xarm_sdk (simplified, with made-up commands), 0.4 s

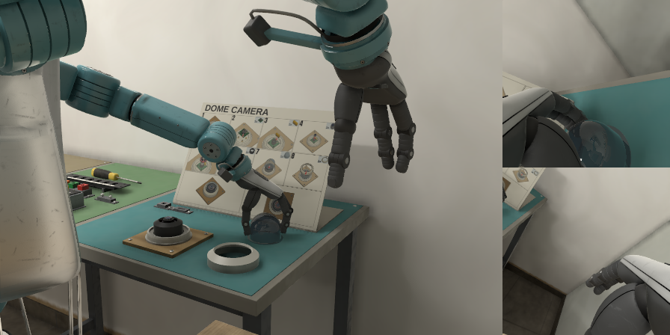R 313 -473 274, 0 0 -100, 100 0 0, 96, tips 15 -12 123, 21 106 124, 4 106 125. L 577 -70 25, 0 0 -100, -87 50 0, 65, tips 15 -6 124, 21 -86 125, 4 -87 125. Base. Camera -136 -744 392, 68 69 -23, 71 -70 1
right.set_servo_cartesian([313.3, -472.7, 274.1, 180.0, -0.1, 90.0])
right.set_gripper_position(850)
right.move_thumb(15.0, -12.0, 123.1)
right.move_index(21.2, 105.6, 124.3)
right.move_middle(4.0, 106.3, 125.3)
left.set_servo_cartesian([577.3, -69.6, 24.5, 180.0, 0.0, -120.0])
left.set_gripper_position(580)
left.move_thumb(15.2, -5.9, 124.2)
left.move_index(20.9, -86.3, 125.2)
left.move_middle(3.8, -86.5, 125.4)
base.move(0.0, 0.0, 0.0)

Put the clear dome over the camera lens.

left.set_servo_cartesian([577.3, -69.6, 26.6, 180.0, 0.0, -120.0])
left.set_gripper_position(444)
left.move_thumb(15.3, -15.5, 124.2)
left.move_index(21.0, -81.0, 125.3)
left.move_middle(3.7, -86.5, 124.5)
base.move(-0.2, 0.1, 0.0)
